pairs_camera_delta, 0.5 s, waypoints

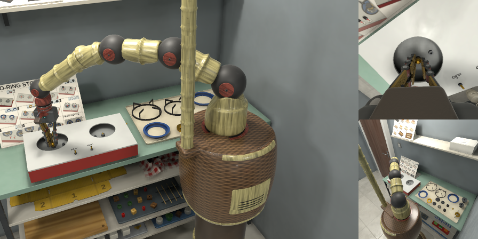R -591 102 1662, -1 84 54, 100 3 -4, 15. Base. Camera 1079, 1 -84 -55

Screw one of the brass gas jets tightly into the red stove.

position x=+0 y=+1 z=+0 rotation rx=-0.2 ry=+51.0 rz=+32.9 grip=-7 | base forward=+0 left=+0 turn_left=+0.0
